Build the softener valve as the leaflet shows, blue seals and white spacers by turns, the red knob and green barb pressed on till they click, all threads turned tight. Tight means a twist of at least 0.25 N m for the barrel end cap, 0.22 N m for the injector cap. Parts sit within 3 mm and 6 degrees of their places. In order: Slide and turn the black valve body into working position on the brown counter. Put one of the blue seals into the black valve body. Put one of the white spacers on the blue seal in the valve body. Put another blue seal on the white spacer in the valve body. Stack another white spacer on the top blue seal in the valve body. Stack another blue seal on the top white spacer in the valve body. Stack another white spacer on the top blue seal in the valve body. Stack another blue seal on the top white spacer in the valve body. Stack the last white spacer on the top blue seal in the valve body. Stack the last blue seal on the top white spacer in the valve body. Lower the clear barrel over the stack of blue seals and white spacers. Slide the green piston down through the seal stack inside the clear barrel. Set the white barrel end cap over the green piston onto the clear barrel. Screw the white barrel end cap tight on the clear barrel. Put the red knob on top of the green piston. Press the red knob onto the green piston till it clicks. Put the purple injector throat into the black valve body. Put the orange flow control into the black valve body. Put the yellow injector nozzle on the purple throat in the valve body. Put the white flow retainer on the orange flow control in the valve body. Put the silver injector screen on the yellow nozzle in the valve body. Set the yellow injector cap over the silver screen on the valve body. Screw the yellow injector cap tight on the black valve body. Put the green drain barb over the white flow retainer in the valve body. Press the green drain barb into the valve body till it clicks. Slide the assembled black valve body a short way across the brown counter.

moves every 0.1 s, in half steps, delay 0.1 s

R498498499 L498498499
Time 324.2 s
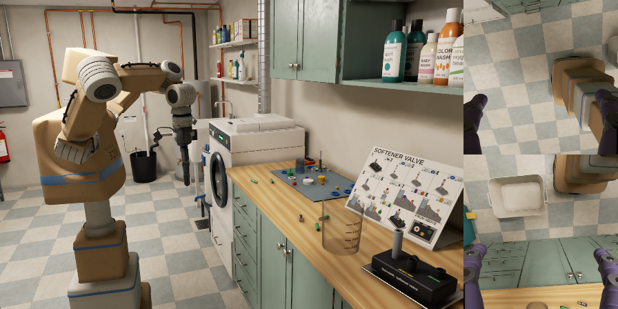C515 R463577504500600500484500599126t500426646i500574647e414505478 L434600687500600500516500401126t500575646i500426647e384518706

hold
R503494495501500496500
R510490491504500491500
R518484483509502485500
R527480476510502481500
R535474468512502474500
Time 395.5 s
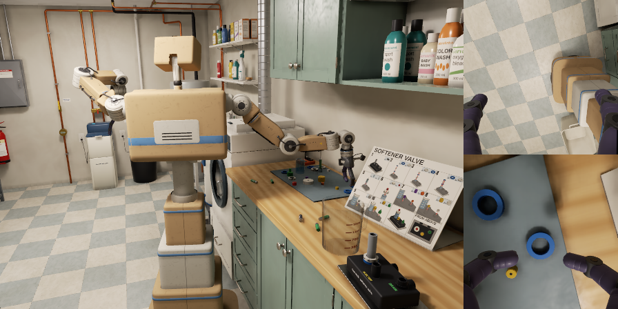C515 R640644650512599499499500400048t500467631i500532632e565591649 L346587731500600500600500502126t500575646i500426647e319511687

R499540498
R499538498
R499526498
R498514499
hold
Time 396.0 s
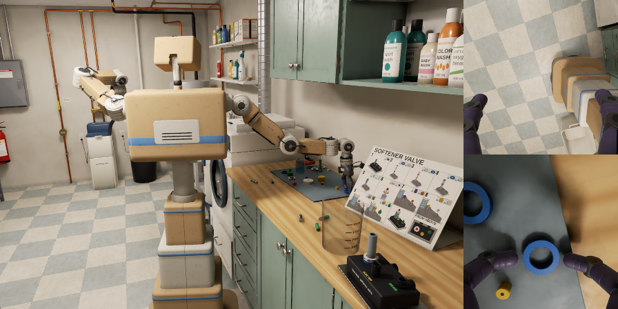C515 R640654650512599500499500400048t500467631i500532632e565591649 L346587731500600500600500502126t500575646i500426647e319511687

R498502499
hold
hold
Rt500504500i500495500
hold
hold
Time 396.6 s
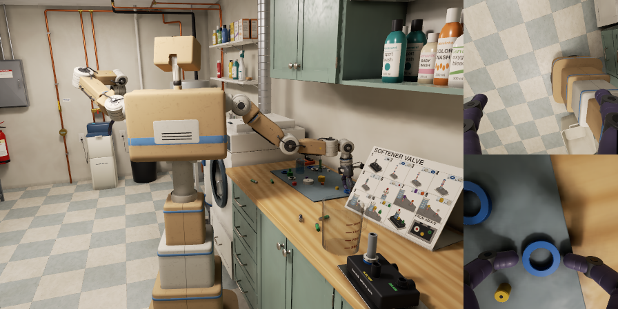C515 R640655650513599499499499400046t500469630i500532631e565591649 L346588731500600500600500502126t500575646i500426647e319511687

Rt500507500i500495500
Ri500495500
Ri500495500
Rt500499499i500498499
Rt500500498i500494498
R498498499
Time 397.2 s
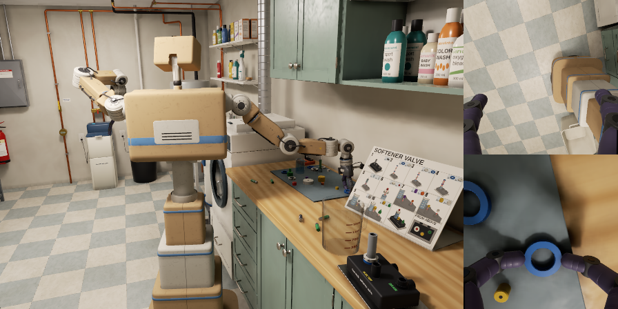C515 R640655650513599499499499400038t500475630i500529631e565591649 L346587731500600500600500502126t500575646i500426647e319511687

R498494499
R498484499502500499500t500502500
R496476499t500503500
R496470499501500498500
R494468500500500494500
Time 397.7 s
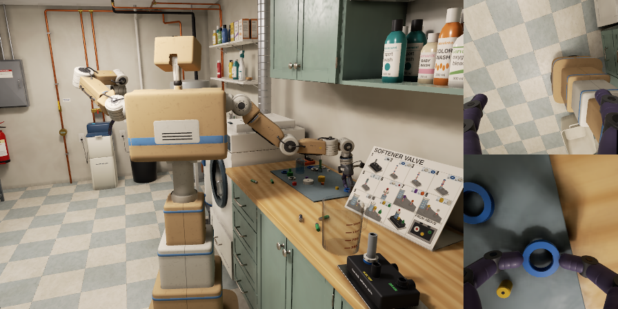C515 R640653650513599500499500400037t500473630i500527630e565592649 L346587731500600500600500502126t500575646i500426647e319511687

R492462500500500492500
R490450501499498488500
R486436502499498482500
R479422506502498475500
R475414507501498471500
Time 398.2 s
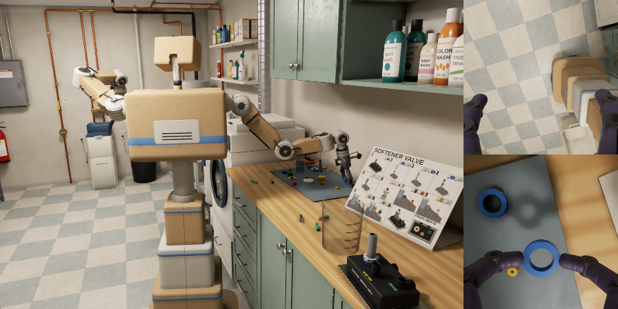C515 R639641651523597500500500400037t500474630i500527630e559598649 L346587731500600500600500502126t500575646i500426647e319511687

R474412505500498467500
R476414504500498467500e462526514
R477412506502496467500e466522519
R477414506502496467500e469518516
R477420506502498468500e474514511
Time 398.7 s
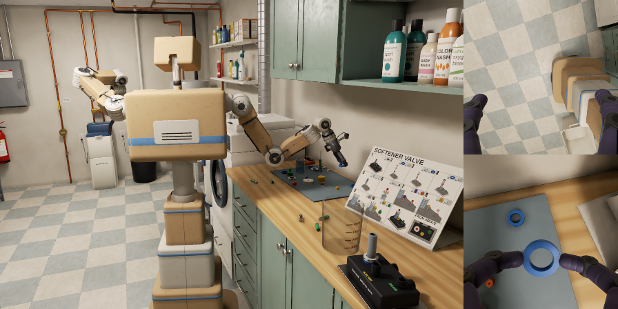C515 R633618653551586501502500400037t500474630i500527630e548606652 L346587731500600500600500502126t500575646i500426647e319511687

R481432505501498473500e480510509
R488452501501498481500e487506507
R494470500501500487500e493504504
hold
hold
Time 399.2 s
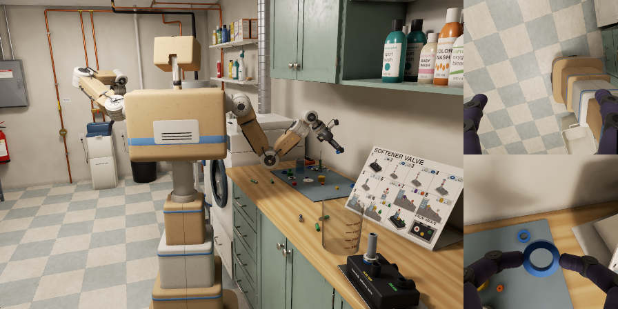C515 R629603655568573503504500400037t500474630i500527630e543609655 L346588731500600500600500502126t500575646i500426647e319511687

hold
hold
hold
R499498498
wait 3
B499499495
B496498484
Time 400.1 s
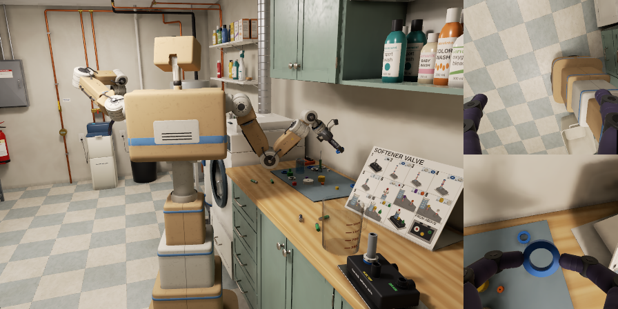C515 R629603655568573503504500400037t500474630i500527630e543609655 L346587732500600500600500502126t500575646i500426647e319511687

B493497472
B491495460
B489494451
B486493441
B484492435
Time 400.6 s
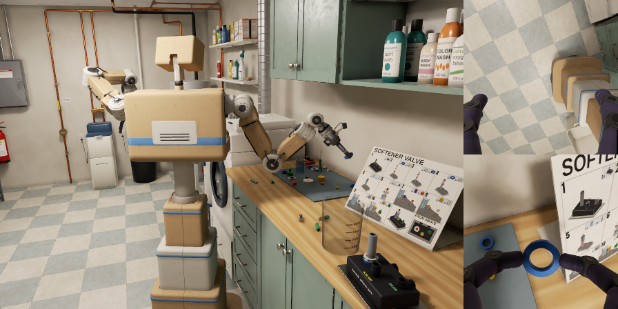C515 R632603625568573494490500400037t500474630i500527630e546609639 L361587739500600500599500489126t500575646i500426647e326511696

B482491426
B482491423
B481491419
B481491420
B481491422
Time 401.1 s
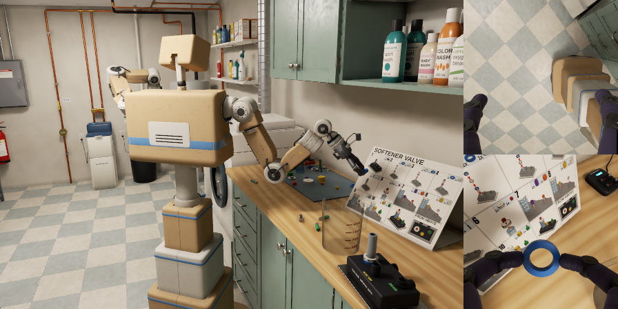C515 R624603563564573475463500407037t500474630i500527630e545609602 L395587747500600500592500462126t500575646i500426647e349511715

B481491423
B483492429
Rt500503498i500497500 B484493435
B487494444
B488494451
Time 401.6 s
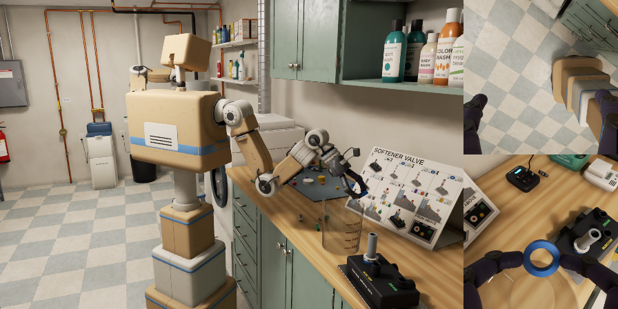C515 R601603508555573460440500420037t500474630i500528630e534609566 L428587745500600500579500439126t500575646i500426647e376511727

B491495462
B494497474
B497499486
hold
hold
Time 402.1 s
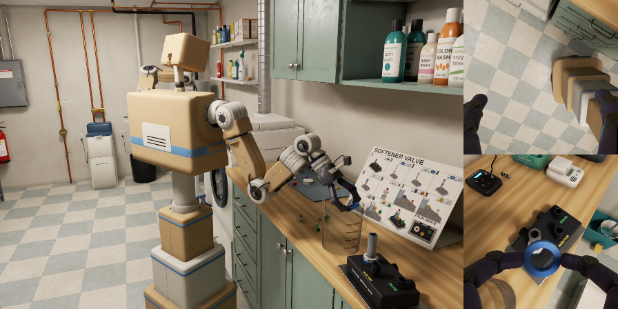C515 R587603489550573454432500426037t500475629i500528631e526609550 L441587743500600500572500431126t500575646i500426647e389511731

hold
Rt500502500i500495499
hold
hold
hold
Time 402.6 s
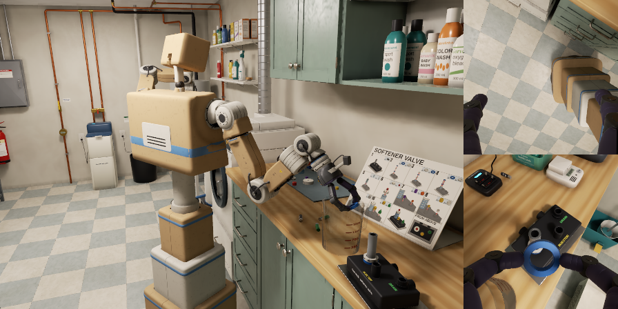C515 R587603489550573454432500426037t500474630i500528631e526609550 L440587743500600500572500431126t500575646i500426647e389511731

R503502495503500503500
R508508492508500508500
R517514485515498517500
R524520481520498522500
R529524478524498527500
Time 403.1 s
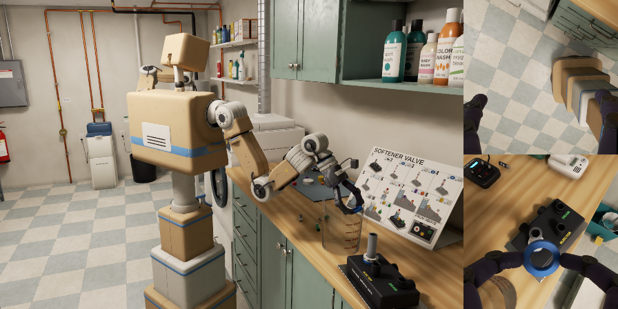C515 R590606487544580460433500426037t500474630i500528631e529606546 L440588743500600500573500431126t500575646i500426647e389511731

R529526478526498528500
R528526480526498528500
R526526481524498527500
R523524484523498525500
R519524487521498524500
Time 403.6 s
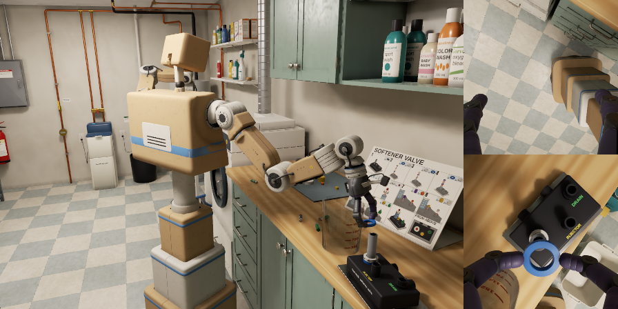C515 R598614482521596481434500425037t500474630i500528631e540592534 L440587743500600500573500431126t500575646i500426647e389511731

R513520493515498519500
R505514497511498512500
R499506498
hold
Ri500495498
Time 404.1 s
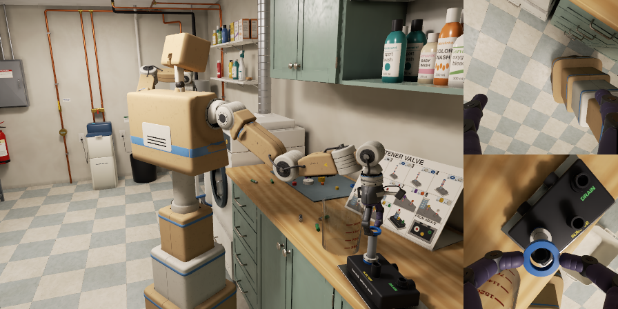C515 R601619481509599492435500424037t500474630i500528631e546580528 L440587743500600500573500431126t500575646i500426647e389511731

hold
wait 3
R496496499
hold
R496496501
R496496501
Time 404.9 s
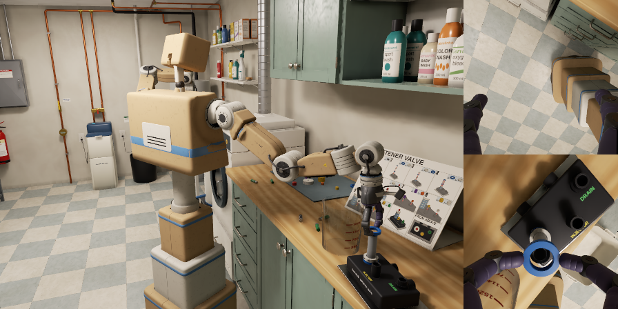C515 R600619481510599492435500424037t500474630i500527631e546581528 L440587743500600500573500431126t500575646i500426647e389511731

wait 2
R496498501
R496500501
R499504502
R499508502
R498514501
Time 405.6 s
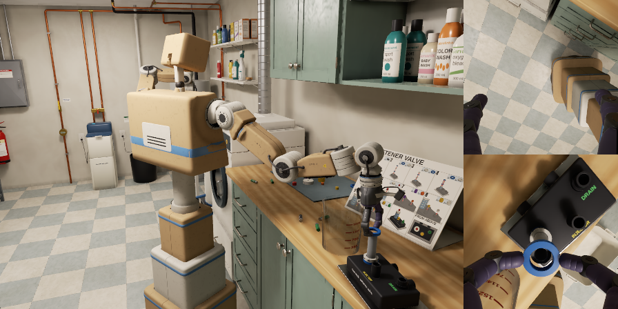C515 R600620481510599492435500424037t500474630i500527631e546581528 L440587743500600500573500431126t500575646i500426647e389511731

R496520499
R496528501
R496534501
R496538501
R498538499
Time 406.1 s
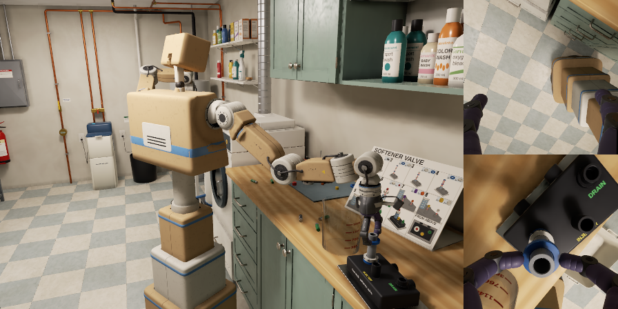C515 R600628481510599492435500424037t500474630i500527631e545584529 L440587743500600500573500431126t500575646i500426647e389511731

R498538501
R496534501
R496530501
R498520501
R498510501
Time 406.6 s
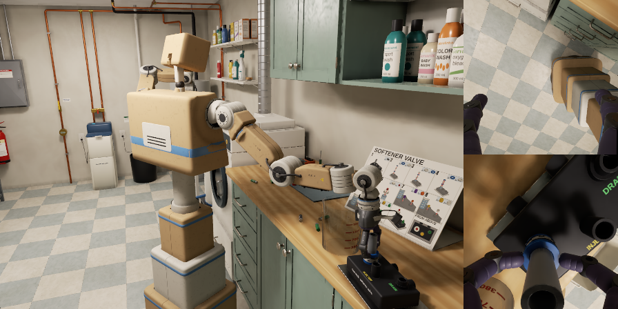C515 R600638481509599492435500424037t500474630i500527631e543586530 L440587743500600500573500431126t500575646i500426647e389511731

R496504499
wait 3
Rt500501500i500498499
R498496501t500500501i500499500
Rt500498500i500502500
R498494501t500496500i500504500
R496486501t500495500i500505501
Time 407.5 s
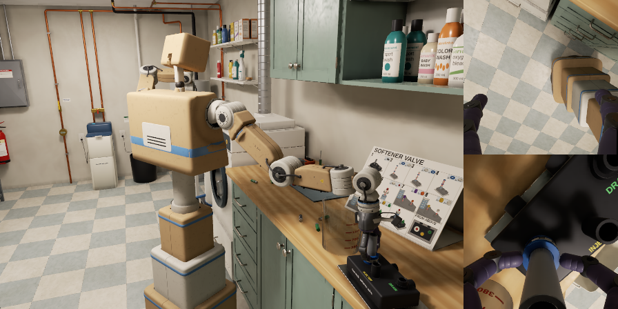C515 R600639481510599492435500424039t500472630i500528630e543586530 L440587743500600500573500431126t500575646i500426647e389511731

R493472504497502497500i500503501
R484456510492506492500
R477444516486510487500t500499500i500501500
R472436520483514482500
R472434520480516478500
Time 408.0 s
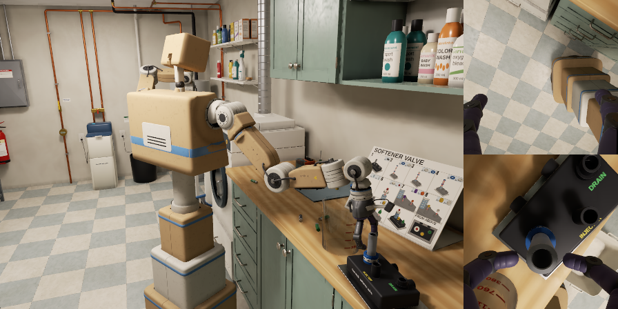C515 R598629484516597484431500427048t500468630i500532631e539592533 L440587743500600500573500431126t500575646i500426647e389511731

R474436513477518477500
R477440506476520479500e459530511
R479444499475520482500
R481446497475520482500
R483450496477518481500
